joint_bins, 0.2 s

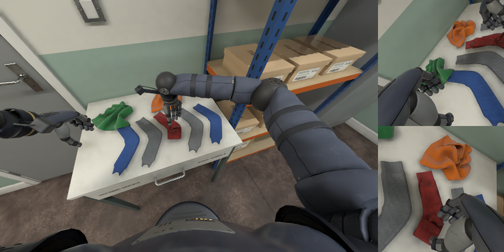R joints 85 9 -90 84 -110 86 -100, 525 48 895, -37 3 -93, 93 -7 -37, 40, tips 15 19 124, 21 74 125, 4 74 125, -12 75 122, -28 77 109. L joints 4 63 20 137 68 -93 26, 400 336 992, 0 0 -100, -99 15 0, 50, tips 15 -14 125, 21 -79 126, 3 -79 125, -13 -80 122, -28 -82 109. Torso joints 652. Base. Head -5 52. Camera 125 -6 1357, 61 -5 -79, -9 -100 0

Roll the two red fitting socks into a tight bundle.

129 129 127 133 125 128 133 107 128 128 128 128 128 128 128 128 128 128 128 128 128 128 128 128 128 128 128 128 128 128 133 128 128 128 128 128 128 128 128 128 128 128 128 128 128 128 128 128 128 128 128 128
